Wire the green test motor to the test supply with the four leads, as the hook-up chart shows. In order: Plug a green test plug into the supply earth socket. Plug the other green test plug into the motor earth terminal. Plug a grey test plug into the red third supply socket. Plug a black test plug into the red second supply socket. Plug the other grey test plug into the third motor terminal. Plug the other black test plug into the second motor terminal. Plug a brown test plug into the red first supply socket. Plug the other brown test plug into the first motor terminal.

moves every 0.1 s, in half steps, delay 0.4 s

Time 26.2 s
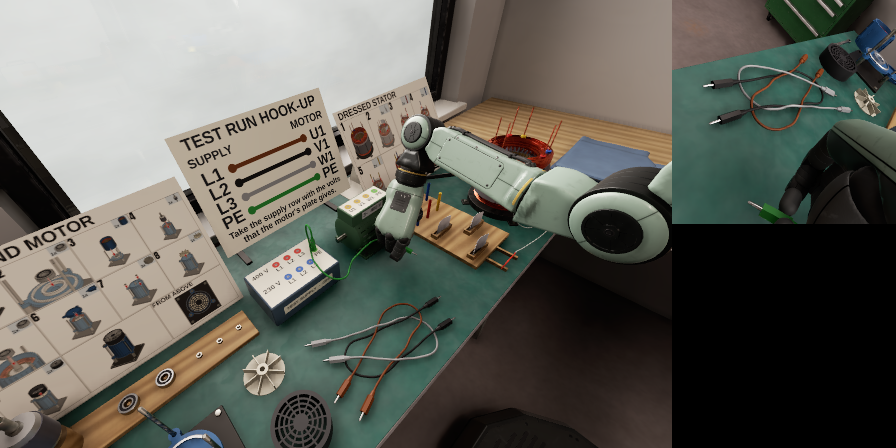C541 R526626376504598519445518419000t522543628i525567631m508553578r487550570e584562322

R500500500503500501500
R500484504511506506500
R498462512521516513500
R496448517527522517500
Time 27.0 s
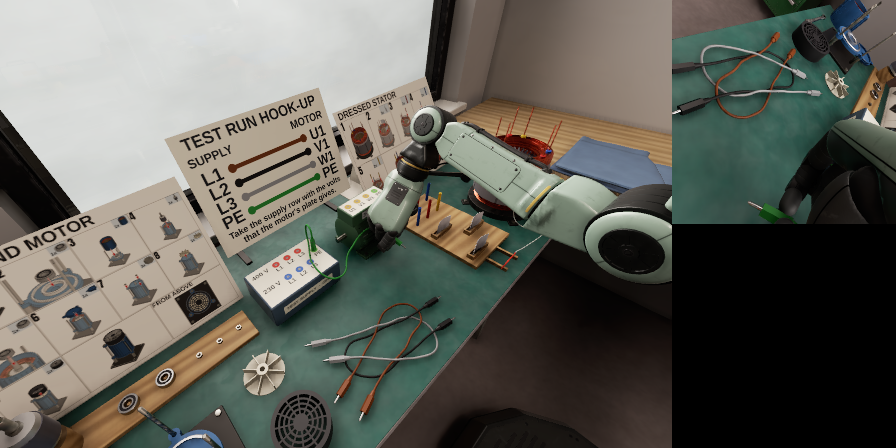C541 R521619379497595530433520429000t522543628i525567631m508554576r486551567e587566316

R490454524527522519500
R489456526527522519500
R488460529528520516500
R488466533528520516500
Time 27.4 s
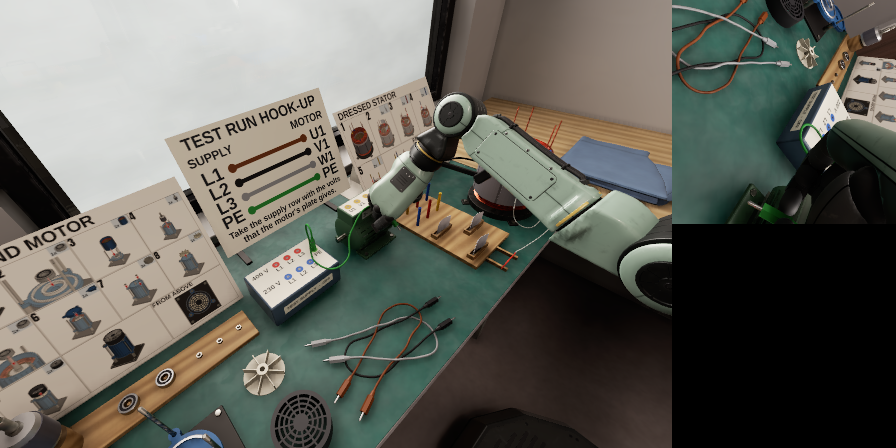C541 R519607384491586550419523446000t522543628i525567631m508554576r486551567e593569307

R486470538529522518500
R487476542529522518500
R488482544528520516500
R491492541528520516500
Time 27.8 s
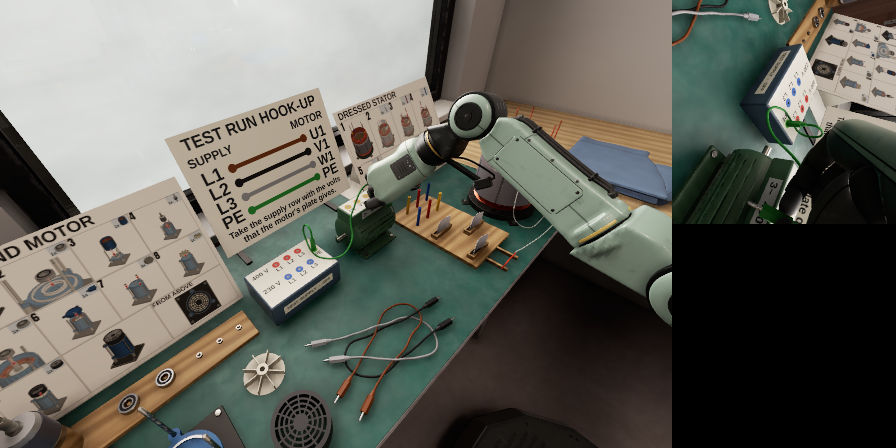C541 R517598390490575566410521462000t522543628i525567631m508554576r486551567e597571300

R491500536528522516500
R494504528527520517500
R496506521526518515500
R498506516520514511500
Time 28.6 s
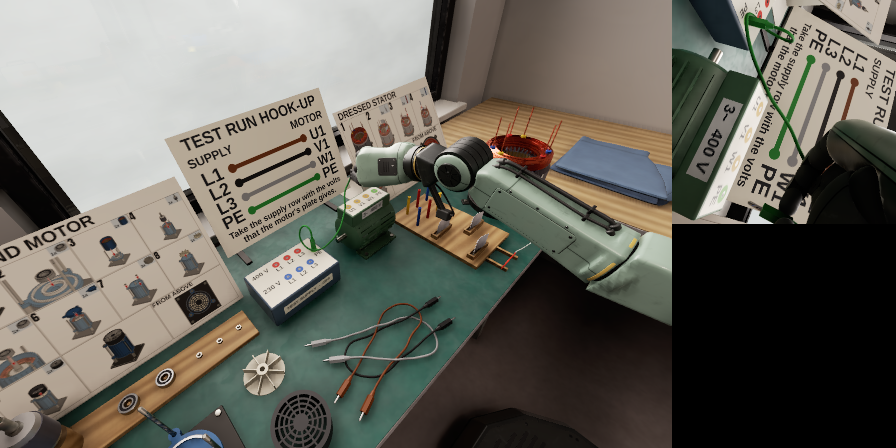C541 R513590408503538592400502502000t522543628i525567631m508554576r486551567e600572294

hold
hold
hold
hold
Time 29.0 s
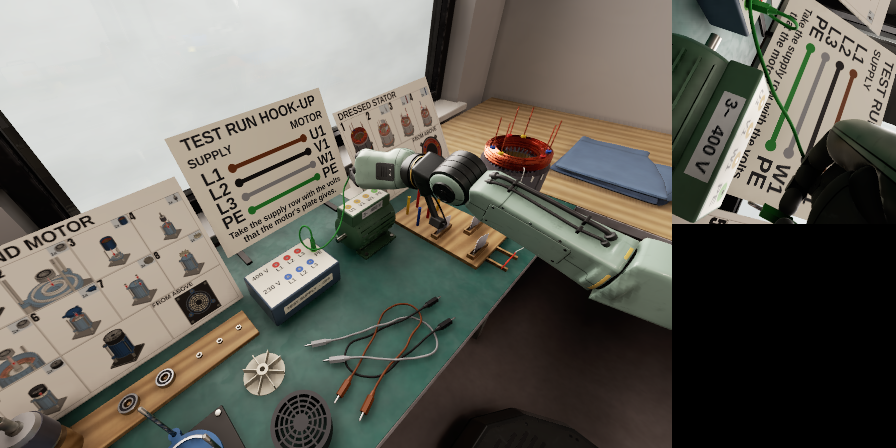C541 R513590409504534594400499505000t522543628i525567631m508554576r486551567e600572293

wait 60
R501512497510500498500
R500526496520500496500
R500530494517500495500
R498522496
R499518498
R500514500
R500510500
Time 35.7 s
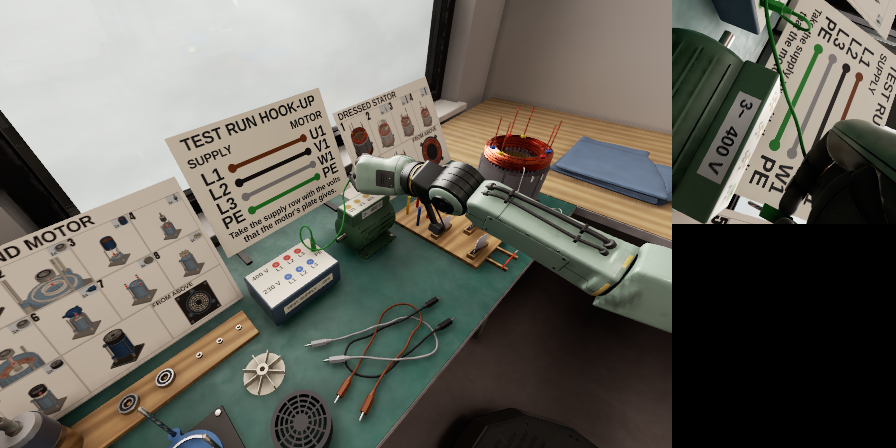C541 R513592409505527596400501505000t522543628i525567631m508554576r486551567e601572292

hold
hold
hold
hold
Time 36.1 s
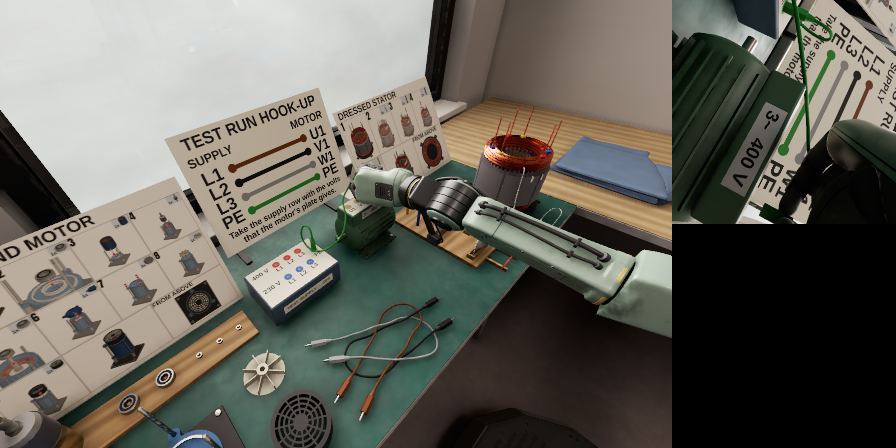C541 R513596408505524597400502505000t522543628i525567631m508554576r486551567e601572292

R501512502500504500500
R503520501500512500500t501511495i502489494m500500501r501500502
R502520499499518498500t504518491i504482489
R498516501499522498500t505521488i505479486r500500501
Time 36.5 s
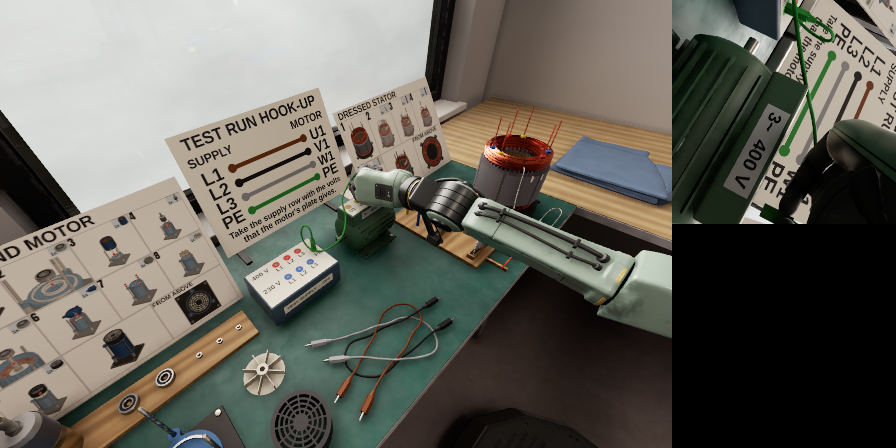C541 R513597408505524597400502505000t522543628i525567631m508554576r486551567e601572292

R501520502498526501500t505521488
R503522501498532501500i505478486m500500499r500500499
R501524502499536498500t505521488
R499520503499538498500
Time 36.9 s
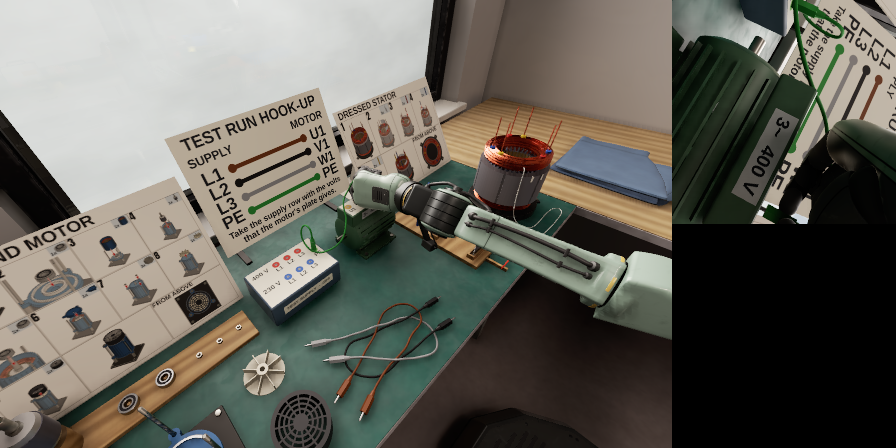C541 R513599408512523596401502512000t521544628i525567631m508554577r487551569e599572293

R501518502499534498500i505479486
R501512502499520498500t505514492i503486491m500500503r500499503
R501506502t503502498i500500497m500500507r500499506
Rt503494500i499508499m500499510r500499506
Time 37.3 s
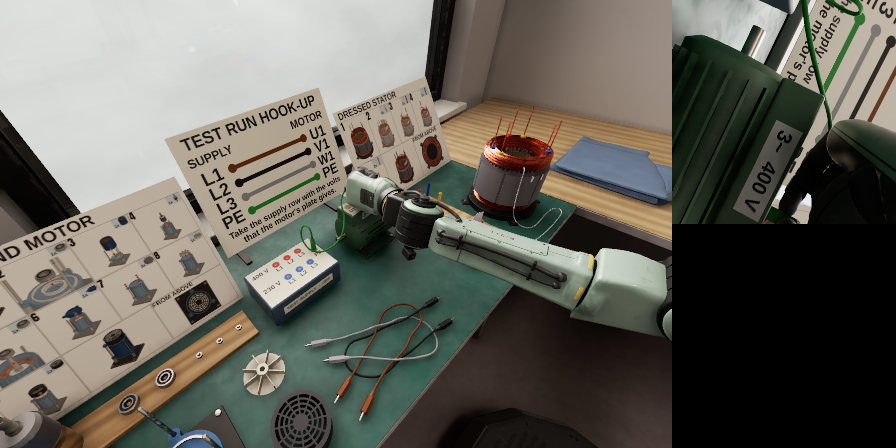C541 R513600408530524592405501531000t520544628i525567631m508554577r486551568e592571297

R501504502498502501500t503493501i499510500r500499507
R498496501493500505500t502492501i499509501m500500505r500499506
R498488501484500509500t500497500i499503501m500501505r500499505
R502474499477502514500m500501506
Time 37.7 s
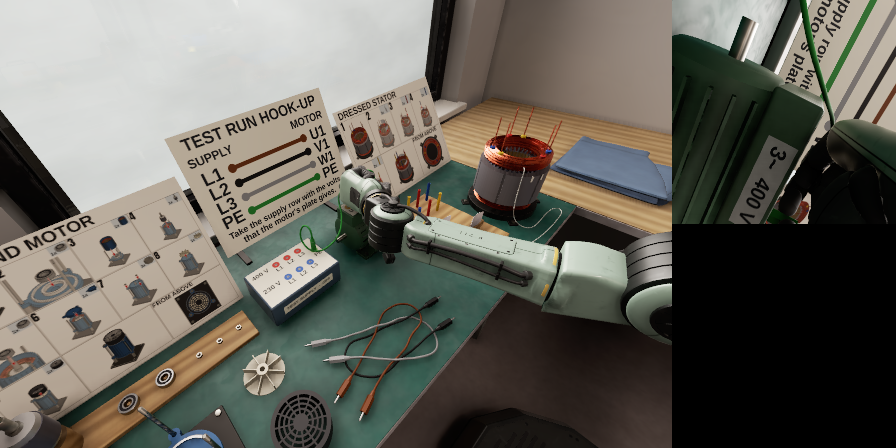C541 R513600408548523585413501549000t520543628i525567630m508553579r487550571e585569300

R502464499476500516500i500499500m500500506
R500476500485500511500t500501500
hold
hold
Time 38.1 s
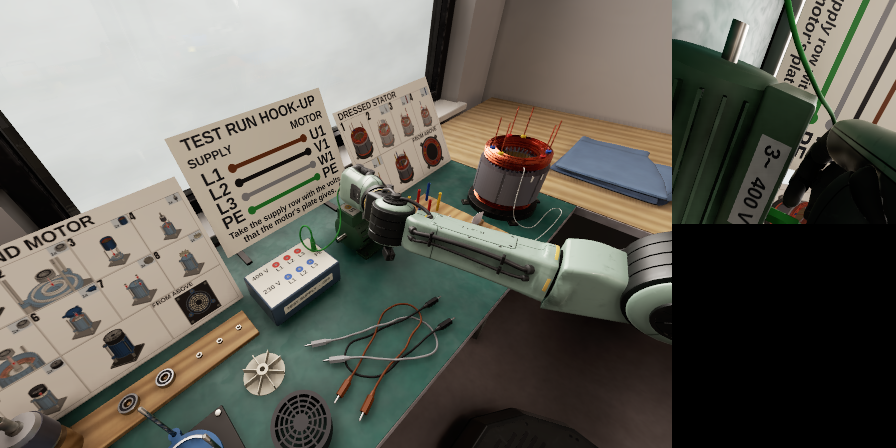C541 R514600408547530583413501549010t523536629i524577630m508552588r487549579e585569300

hold
R498492494492508512500m500501499
R495486487486514523500m500501498
R491484478483516527500
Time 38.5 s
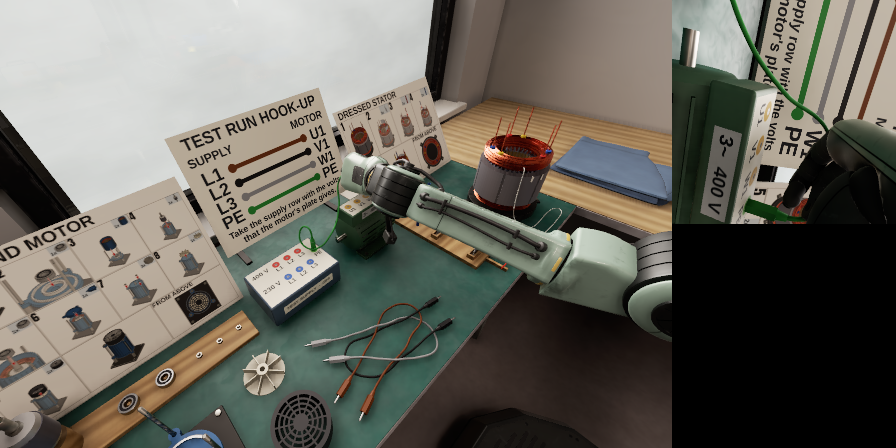C541 R514596408544543578413500549008t522537628i524576630m508552593r487549580e586569300

R488484470483518527500m500501499
R485482463483518527500
R482482456481516527500m500501499
R480482447481516527500i500499500
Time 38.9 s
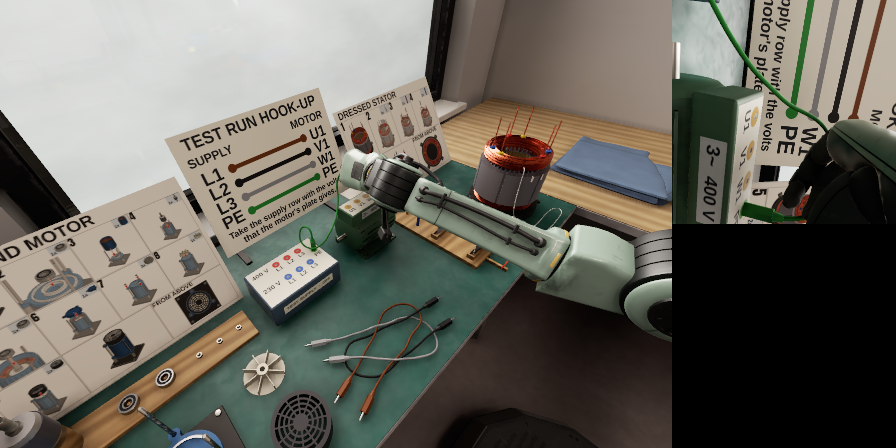C541 R513595406544551574416495554008t523537629i524576630m508552592r487549580e585569301

R480484441481516527500
R480486437481514527500
R481488432480514525500m500499500
R481490428480516525500i500501500
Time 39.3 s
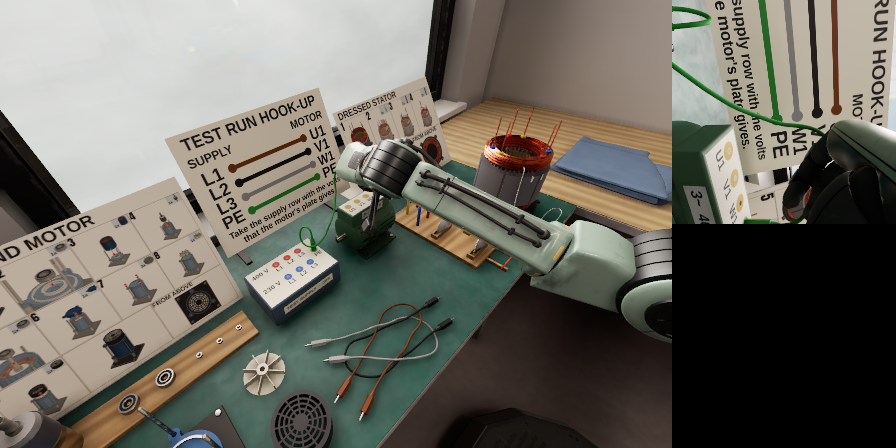C541 R511593399541567562424488564008t523537629i524576630m508553590r487549580e584569300

R481492423478516526500
R483494423478514526500
R484496420478514524500
R486498419478516524500
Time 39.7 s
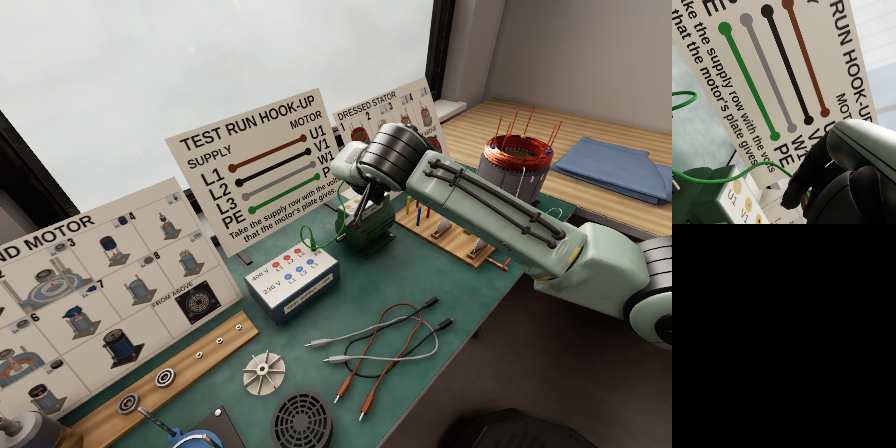C541 R506590385531583547434483574008t523537629i524575630m508553589r487549580e584569298

R486500419478516524500
R489504420478514524500
R490506424477516523500
R490512428475516523500
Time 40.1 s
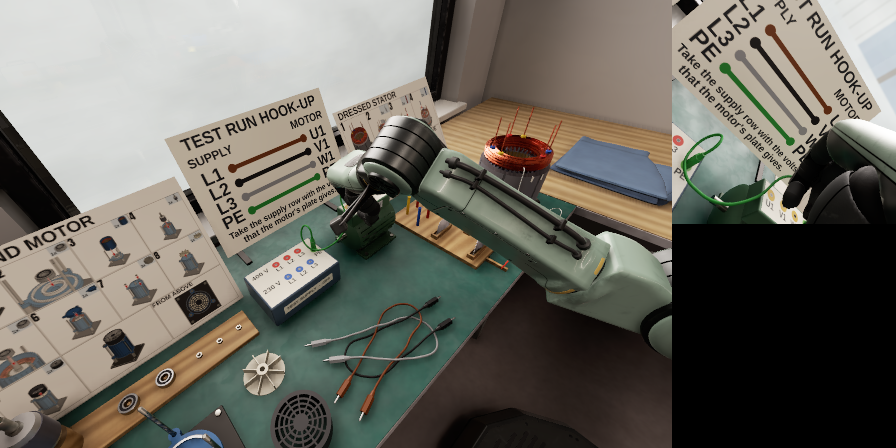C541 R501589365516595528448483584008t522537629i524576630m508552589r487549580e585570294

R489514431475516523500
R490518435476518521500
R488522440476518521500
R486528445476516521500
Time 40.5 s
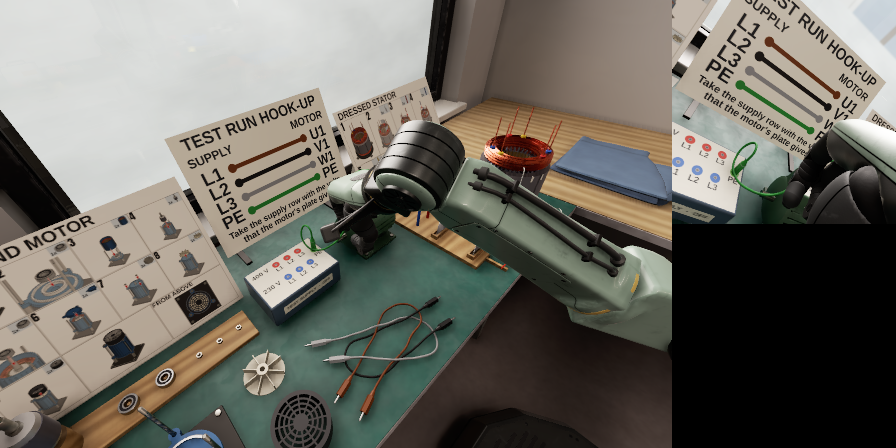C541 R498590347500599512461489591008t522537629i524576630m508552589r487549580e589571291

R488528455478516520500
R494518474486510512500
hold
hold
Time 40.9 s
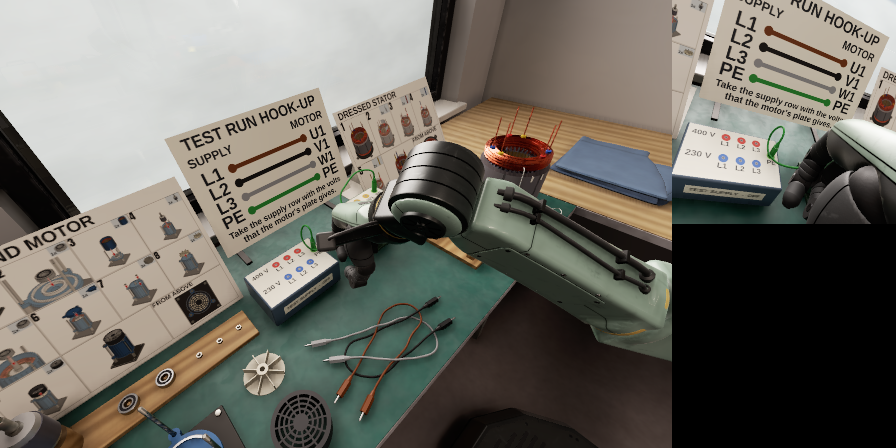C541 R494593332483598495475500597008t522537629i524576630m508552589r487549580e593572288

hold
hold
R500506500e500508500
R500520500e500522500
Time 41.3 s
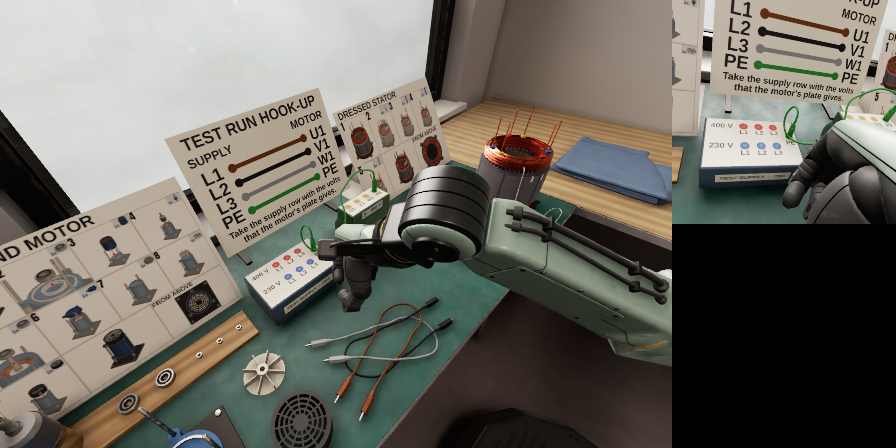C541 R492597325473595487482509598008t522537629i524576630m508552589r487549580e596572287

R500534500e500536500
R500544500e502542499
R500552500e504542498
R500548500e504540498
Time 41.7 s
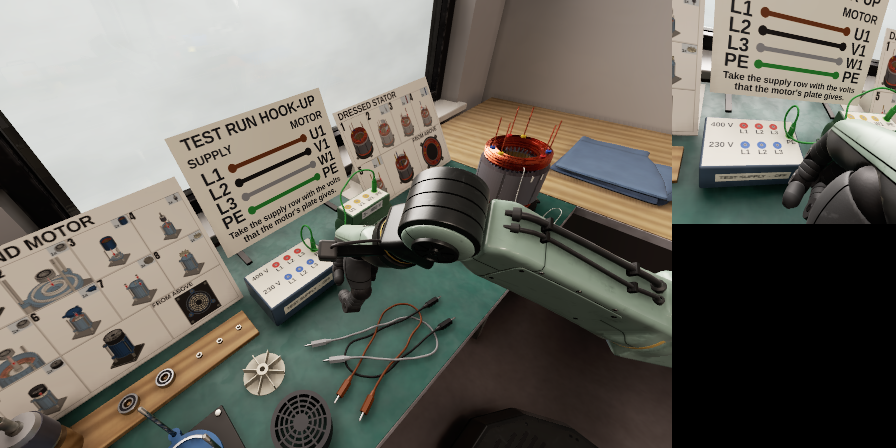C541 R492598325473595486481509598008t522537629i524576630m508552589r487549580e596573287

R502540499e502540499
R502538499e500540500
R500542500e500540500
R500540500e500540500
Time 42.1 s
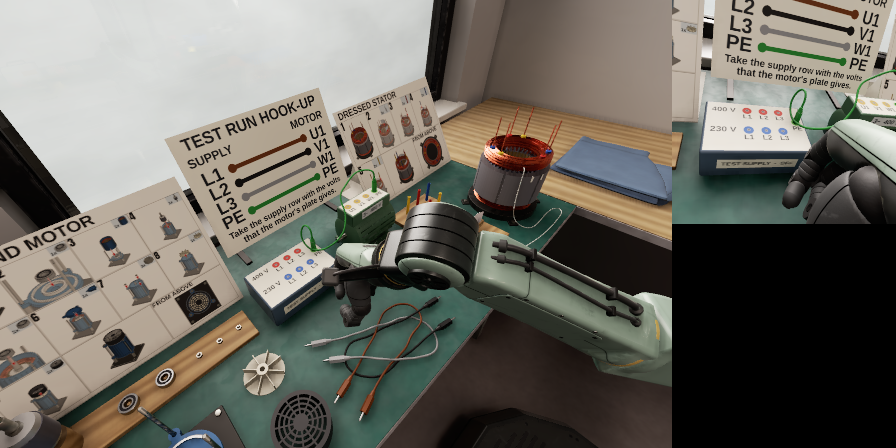C541 R492609325473595486481509598008t522537629i524576630m508552589r487549580e596581287

R500538500e500540500
R500538500e500540500
R500538500e500540500
R500536500e498540501
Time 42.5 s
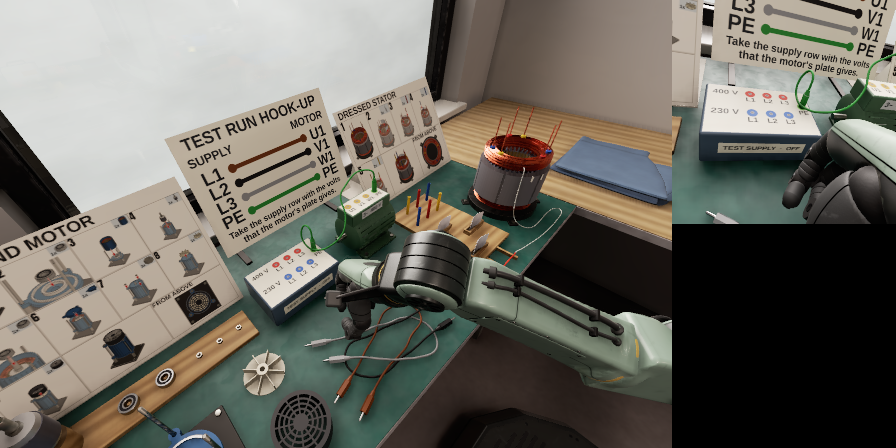C541 R492618325473595486481509598008t522537629i524576630m508552589r487549580e597590287

R500528500e496540502
R500516500e496526502
hold
hold
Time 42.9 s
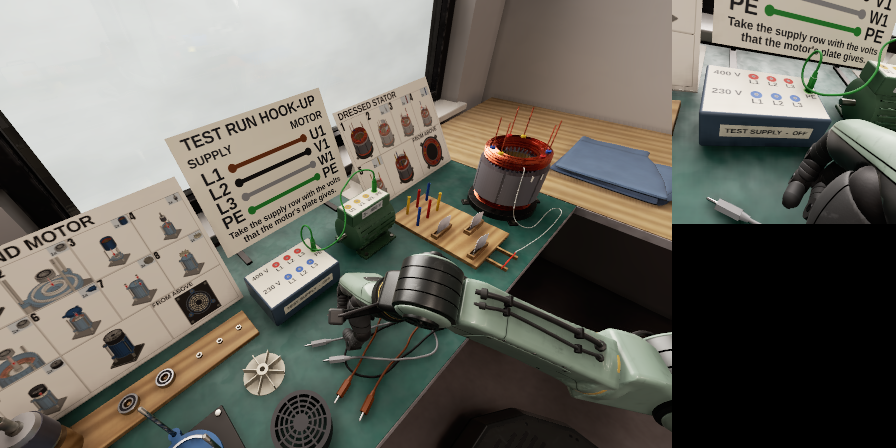C541 R492627325473595486481509598008t522537629i524576630m508552589r487549580e597599287

hold
hold
R472510501500504500500
R447518498501508502500
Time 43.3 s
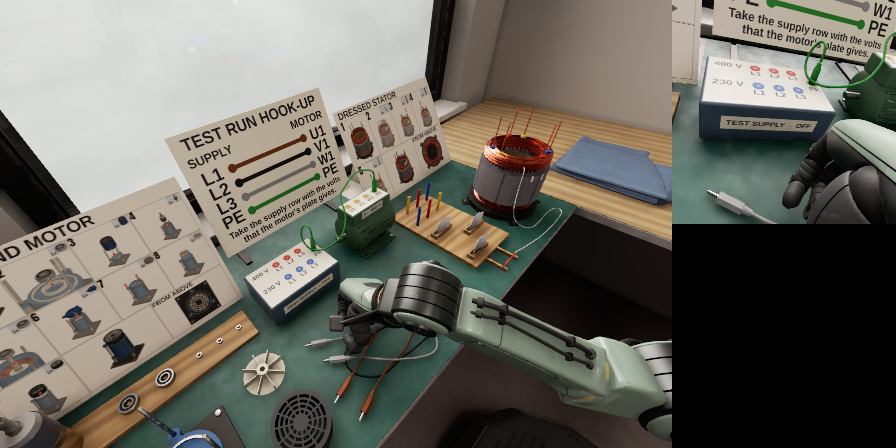C541 R492630325473595486481509598008t522537629i524576630m508552589r487549580e596605287

R447520498501510502500
R462522498499510503500
R480520499499506503500
R491516499501504502500t500501500i500498500
R497512499t500504500i501495500
